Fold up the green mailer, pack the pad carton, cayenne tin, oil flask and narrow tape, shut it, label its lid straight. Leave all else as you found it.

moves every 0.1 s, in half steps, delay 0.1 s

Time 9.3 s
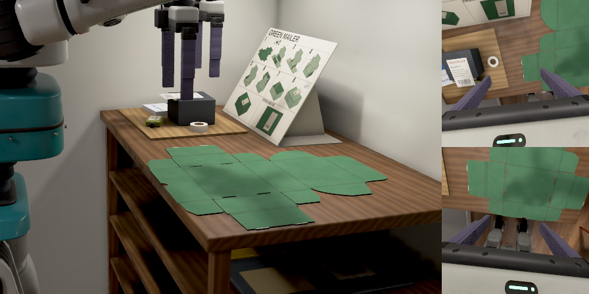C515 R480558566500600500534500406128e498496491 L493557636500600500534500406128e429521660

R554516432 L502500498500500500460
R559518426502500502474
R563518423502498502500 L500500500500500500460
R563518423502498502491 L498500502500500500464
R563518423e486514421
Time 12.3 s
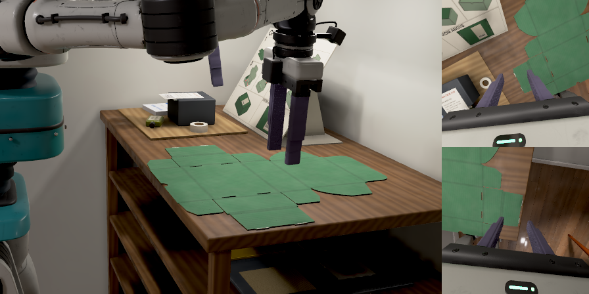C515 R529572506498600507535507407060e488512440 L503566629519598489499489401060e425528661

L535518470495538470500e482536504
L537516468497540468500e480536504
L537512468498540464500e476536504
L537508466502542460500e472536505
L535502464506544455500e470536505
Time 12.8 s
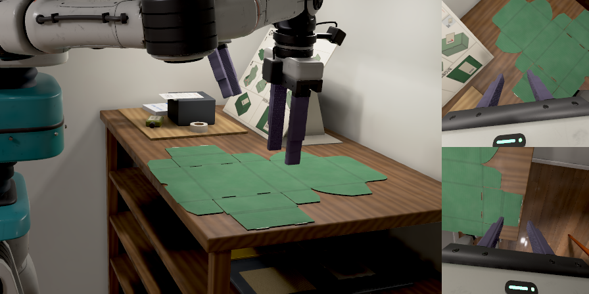C515 R529572506498600507535507407060e488511440 L513569620542588476459494409060e420538662

L533496465507544453500e468540503
L531488467509544449500
L529480467515542444500
L523472470518540442500e460534502
L517464468522538438500e458536500
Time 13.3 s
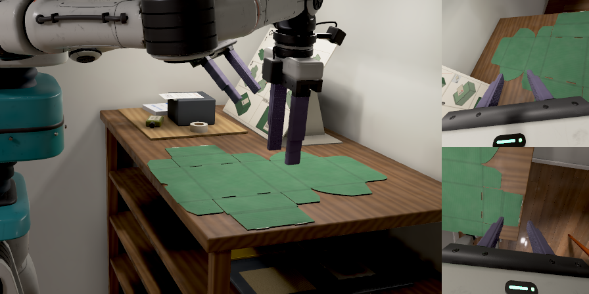C515 R529572506498600507535507407060e488511440 L521565611567564462432532434060e410548663

L511456473526534435500e454534501
L501446474529530431500e452530501
L494438477535526428500e450528499
L488430481539522426500e449526497
L483418490544516421500e452520499
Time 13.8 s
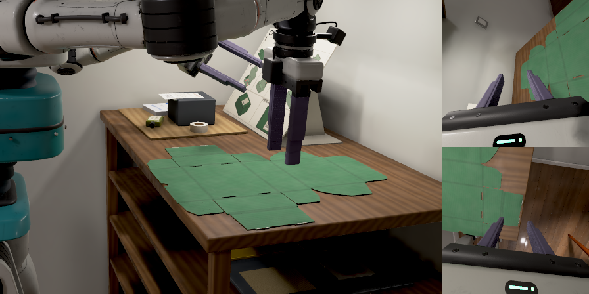C515 R529572506498600507535507407060e488511440 L520550604585526455458586470060e397556663

L484404506556506412500e456514500
L492390521565494407500e470506501
L501390528568486413500e490498501
L502404522565486423500e506494501
L499418510564488431500
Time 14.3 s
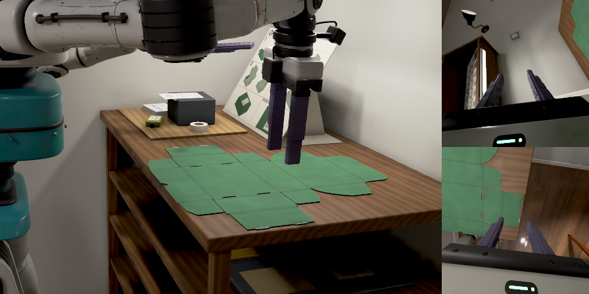C515 R529572506498600507535507407060e488511440 L519523608589480460533590528060e391556663

L492430497564488435500e514492503
L482442480566492437500e516496500
L476460464568496441500
L471480455569500443500
L469498449571502447500e514490503
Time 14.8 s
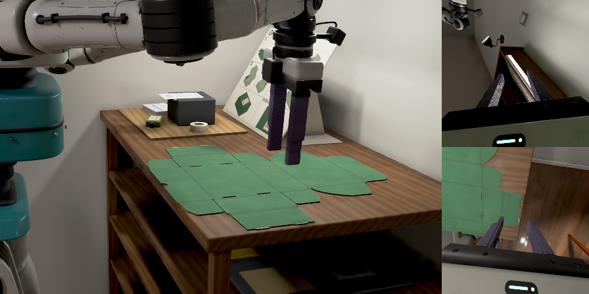C515 R529572506498600506535507407060e488512440 L513509602573461444567526570060e395553665

L470520445571504451500e514490503
L472540442572508455500e516486502
L470558437574514458500e520482504
L464574425577524462500e531476505
L455586416579534466500
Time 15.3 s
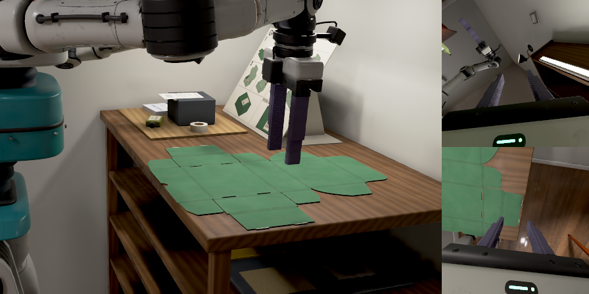C515 R529572506498600506535507407060e488512440 L505521585551483416569450552060e401549665

L452590420575538470500
L452592438570538477500
L454594460567538483500e546452499
L460594486565536486500e542446500
L467590507563532488500e540446498
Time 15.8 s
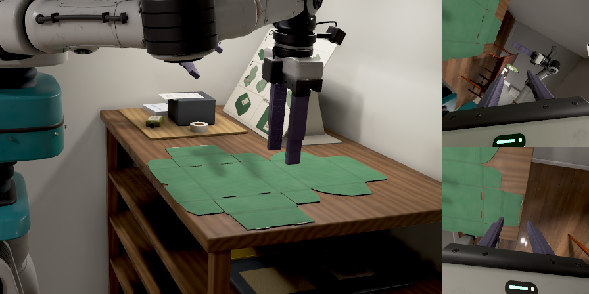C515 R529572506498600506535507407060e488511440 L492547571520535409561422483060e413538666

L473584527561528490500e530450499
L480576544560524492500e528448497
L486568558558522494500e526452495
L490556565556520496500e523456494
L495544573552516497500e520454494
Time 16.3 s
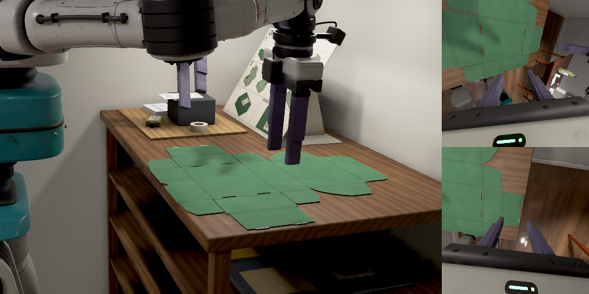C515 R529572506498600506535507407060e488511440 L487567583506578438546443432060e420525665

L499534574548514497500e516458494
L501524574544510498500e514462495
L501516572540508498500e508460495
Re498492498 L501508568536506498500
L502502562532506501500
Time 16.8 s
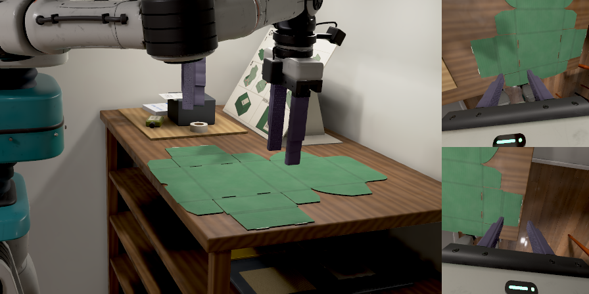C515 R529572506497600506535507406060e488511440 L487573603503596472538473411060e423514663

L503498554528504501500
L503498546524502500500
L502496536518502498500
L501496526512502501500
L500498516508500501500
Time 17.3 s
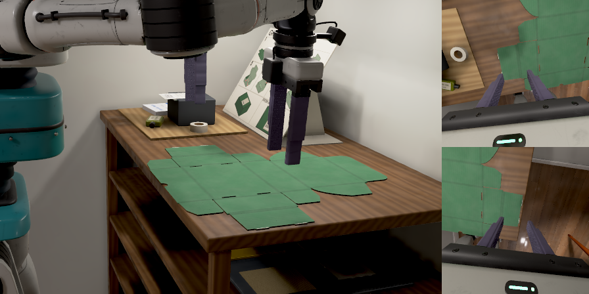C515 R529572506498600507535507407060e488510440 L488572615502600492535491407060e424510662

hold
hold
R495532515 L500534504e498508502
R491566529 L501568510e493522507
R488586539 L501592512
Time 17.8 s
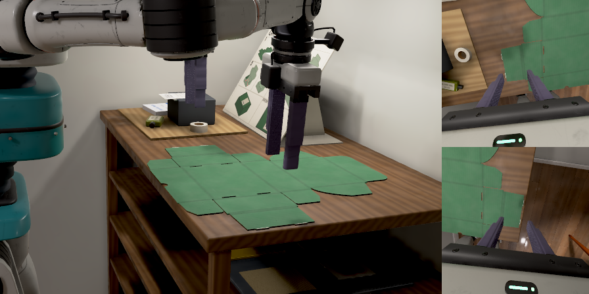C515 R528579509497600506535507407060e489512441 L488579617502600494535493407060e424512663

R486592542 L501598512500502498500
R489590529 L501594508
R495580515 L500580504
R500560504 L500558502
R500538502 L500536502
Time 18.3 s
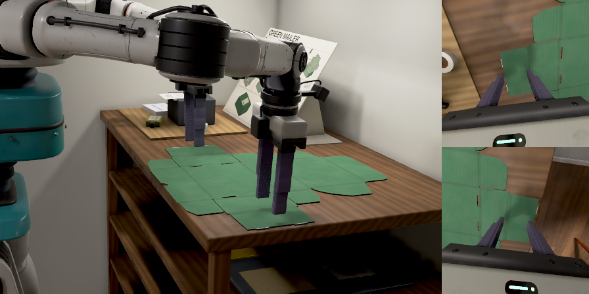C515 R526601515497600506535507407060e492521446 L488602619503600494534493406060e424522663

R500518500 L500516500
L500508500
hold
hold
R500500498 L500506500
R501494494 L500504500
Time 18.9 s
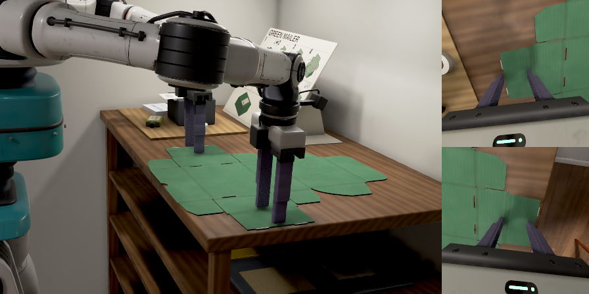C515 R526602515498600506535506406060e492521446 L488603619503600494534494406060e424523663

R508494477
R514496462
R511504471
R503510492 L500504498
R499508506 L501504494498500500500
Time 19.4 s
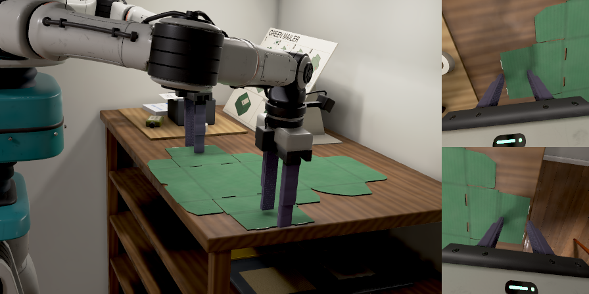C515 R528602509498600507535507407060e490522443 L488603619503600494535494406060e424523663

R499504510 L503504490
R497500510 L505504485
R497500510 L504502483
R499496508 L505498485
R497492508 L505490485
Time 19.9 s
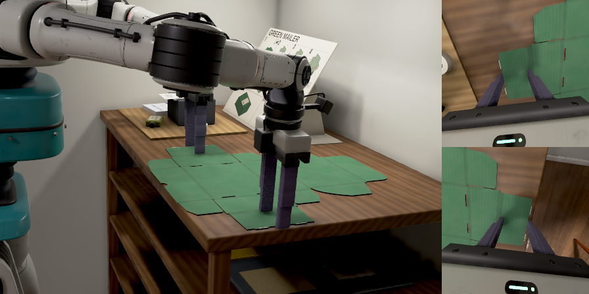C515 R528603511498600506535506406061e491522444 L488603618502600495535495406062e426523662

R495484511 L505482485
R495476515 L505474485
R496470517 L504468483
R494468521 L506466479
R492468523 L508466475
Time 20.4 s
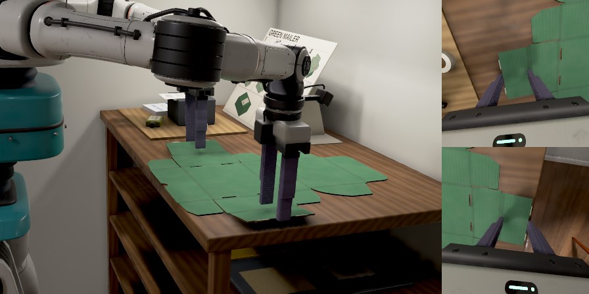C515 R528598511498600505535505406062e491520444 L489598617502600495535495406062e426520661

R490468525 L509466473
R489470531 L511468469
R486472538e505498508 L514470462e517482488
R484476544e510486519 L516474454e511490493
R483486548e513484525 L517482450e524492480
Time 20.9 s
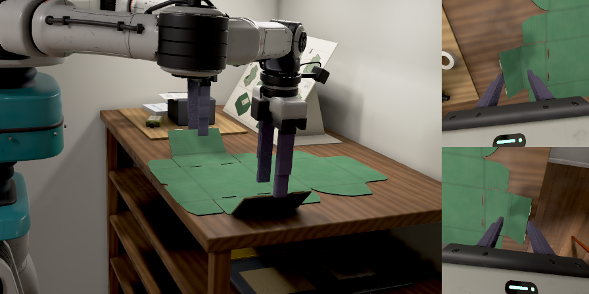C515 R525588517499600505534505406062e493516448 L491589611502600495535495407062e430516659

R481494552 L519494446
R481502550 L519502448
R487510535 L514508460
hold
R505516487 L493516513
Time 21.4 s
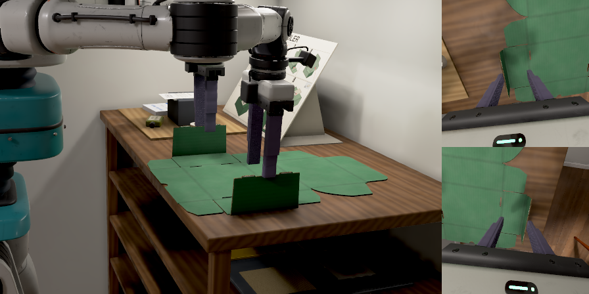C515 R522585527499600505535505406060e496514454 L495585600503600495535495406060e437514653

R514520462 L484520540
R521522448 L481522552
R523518451 L485518550
R536504482 L516504537
R552488515 L548488521
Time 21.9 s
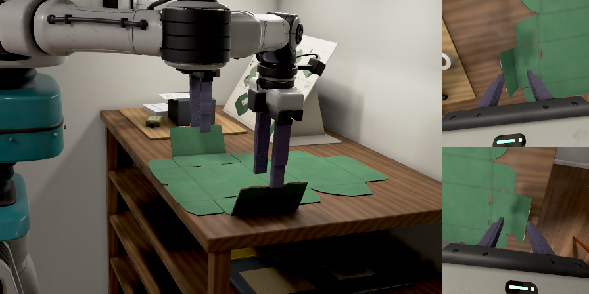C515 R527588517498600506535506406060e493516448 L492588611502600494535494406060e430516659

R558490538 L569488509
R559502550 L578498498
R550516561 L577514484
R539526564 L572526475
R530526557 L560528476
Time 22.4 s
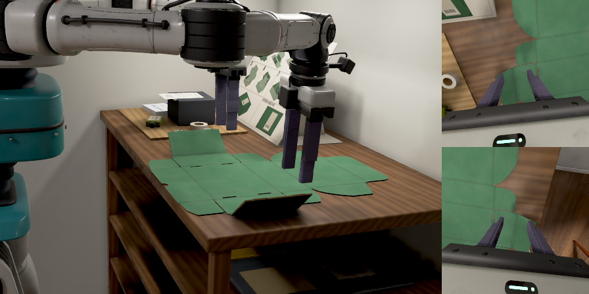C515 R541588530497600506535507407060e500518467 L511588611502600493535493406060e443518646

R522522542 L544520482
R510512523 L523510490
hold
hold
hold
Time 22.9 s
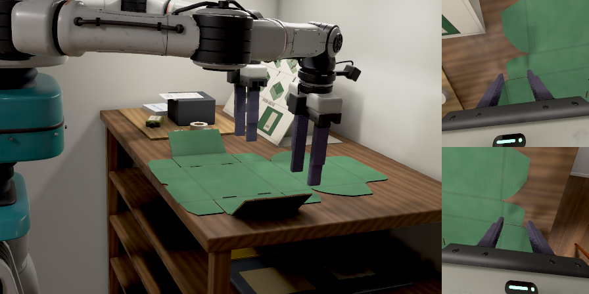C515 R544592538497600506535507407060e501519474 L518592608502600493535493406060e447520640

R502520500 L502522498
R502542500 L502542498
R500548500 L502548498
R500540502 L502540500
R500530502e498506502 L500530498
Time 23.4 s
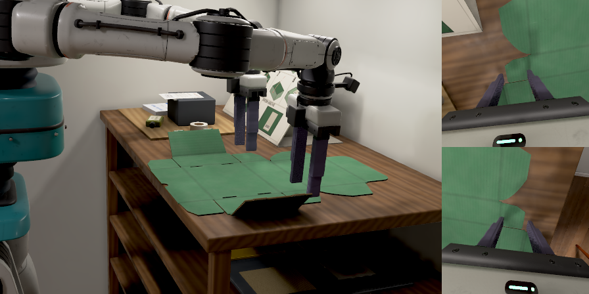C515 R545600538497600507535507407060e501523474 L519600607502600493534493406060e448524639

R500520502 L502518498
R499508506 L503510494
R495504511 L503504490
R493504515 L505504485
R493502515 L505502485
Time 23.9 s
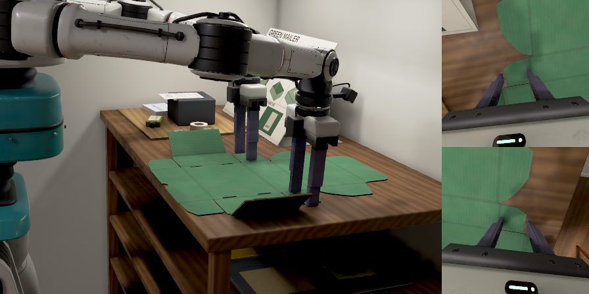C515 R544603538498600506535506406061e501523476 L519603606502600494535494406061e449525638

R495498511 L505498487
R497492508 L503492492
R497482510 L503482490
R495474513 L503474488
R494470517 L505470485
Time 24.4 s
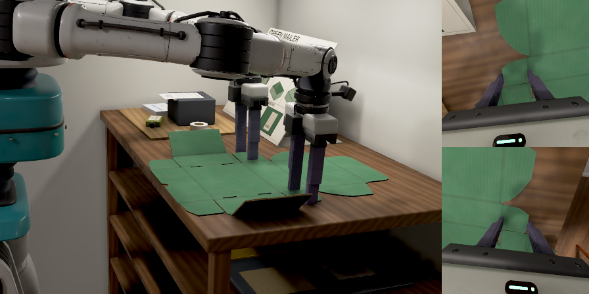C515 R544601539498600505535506406061e501522476 L520601605502600495535494406062e449524637

R492468519 L506468481
R490468525 L510468475
R489470529504500502500 L509470471496500498500
R487476531508500503500 L511474467492500497500
R485482536515498507490 L512482463483502494490
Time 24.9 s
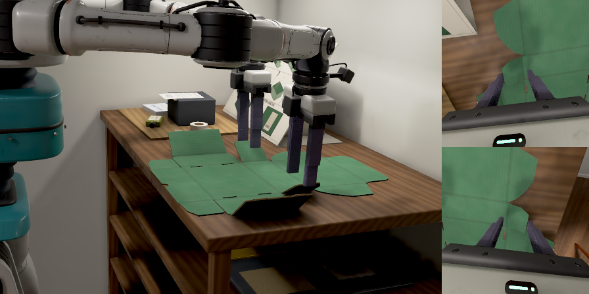C515 R543592543498600505534506406062e501518478 L521592602502600495535494407062e451520635

R482488544525498510500 L516488454475502490500
R479496552531498513478 L519496448469502489477
R477506557534498515500 L520506442467502489500
R477522557534500515474 L521520444467502489468
R484540544527500513500 L517540452469502491500
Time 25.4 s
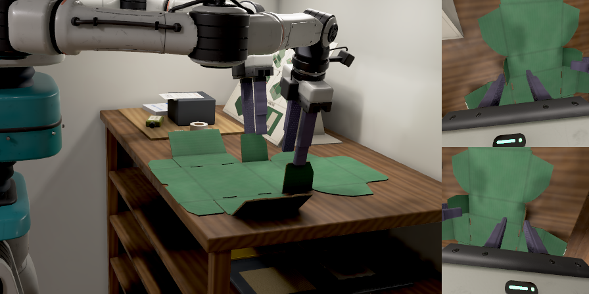C515 R539586554491596527534528410030e501521475 L525585592511596474533472410033e449522638

R487546533521500510500 L512548463475500492500
R488542537515500505500 L513546465483500496500
R487536529 L511536471
R492532519502500500500 L508532479
R497526510 L505526489
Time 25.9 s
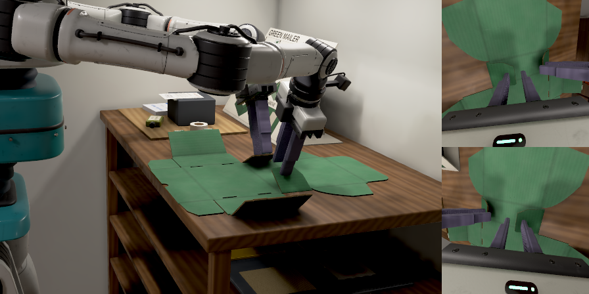C515 R535596563486591539531542415030e500529477 L528596582514591460531458415030e449531636

R498516504 L502516496
R500504502 L500504498
R502488496 L498488504e497484508
R505470487500500500504 L495470511500500500504e494474517
R509456473498500498500 L491456527504498502500e490474521
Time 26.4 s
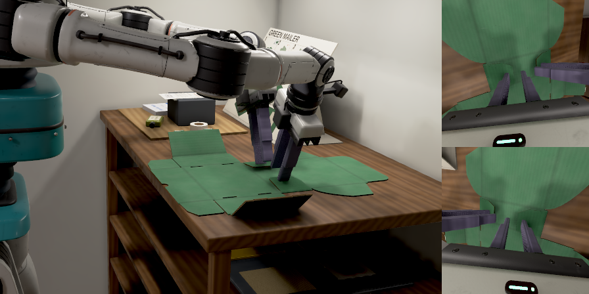C515 R535597563486591539531542415030e500529476 L528597582515591460531458415030e449529637

R514456462492500497516 L486456538508500503516
R516470458483500494500 L484470544517500506500
R516486460477500492510 L484484542523500510510
R513500465477500492500 L487500533523500510500
R505508469479500494500 L484510526521500508500
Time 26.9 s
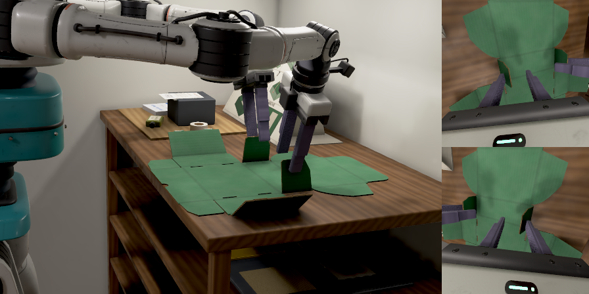C515 R539589553490596527533529410056e501522475 L525589592510596473533471410056e449522638

R473508469485500495500 L458508506515500505500
R438502466490500497505 L430502487508500503504
R417500452492500497500 L406500483508500503500
R410502443492500497500e482484423 L394500484508500503500
R409504435492500499500 L388504489507500505500
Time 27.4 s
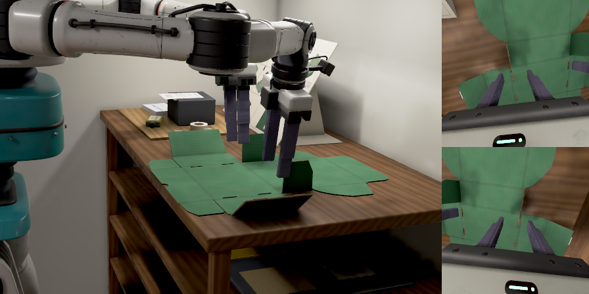C515 R526590542495599515534516407061e498519461 L508590591507599485534484408060e442519648

R411506431492498499500 L389506495507500505500
R414506428492498499500 L389506499509500505500e464486538
R419506432492500499500 L393506499509502505500
R432506442492500501500 L411506499
R449506457494500501500 L434506501504500504500
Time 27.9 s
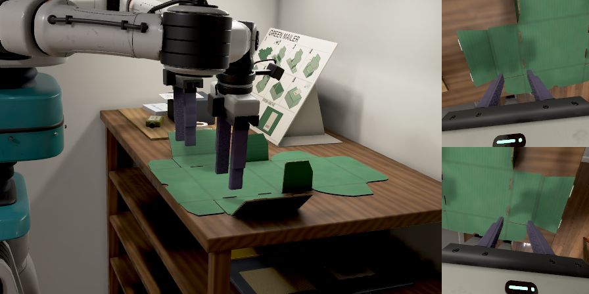C515 R503591524498600509535509407061e491517444 L478591590504600492534491406060e432517657

R474502478 L464504500
R491500493
L500500500
hold
R500504500 L500504500
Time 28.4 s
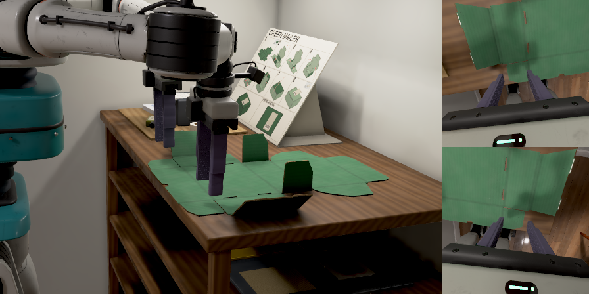C515 R498592520498600507535507406061e489518441 L472592590503600494535493406060e431517658

R500522500 L500522498
R500540500 L502540496
R500546500 L502544496
R500540500 L500540498
R500530500 L500530498
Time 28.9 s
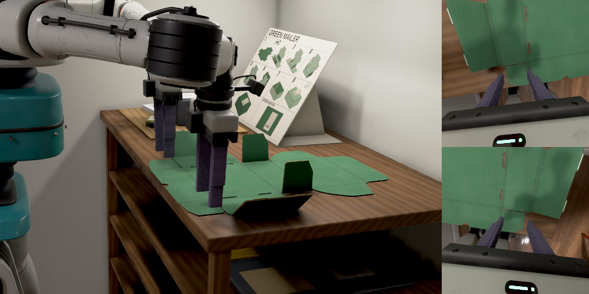C515 R498600520498600506535507406061e489521442 L472600590503600494535493406060e432522657

R498518502 L502520498
R497508506 L503508494
R495504511 L505504489
R495504513 L507504487
R495502513 L507502485
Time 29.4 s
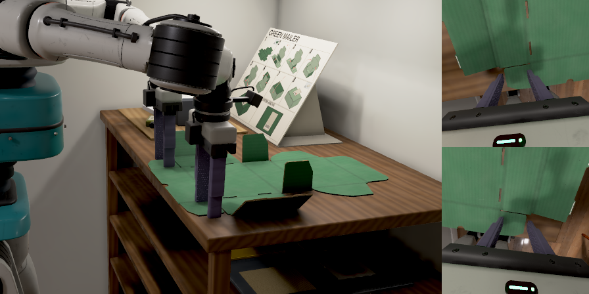C515 R497603521498600506535506406062e491522444 L472603589502600495535495406061e433523656

R495498511 L505498487
R497492508 L503492492
R497482510 L505482489496500498500
R495474511 L505474487
R493470515e502484502 L505470485
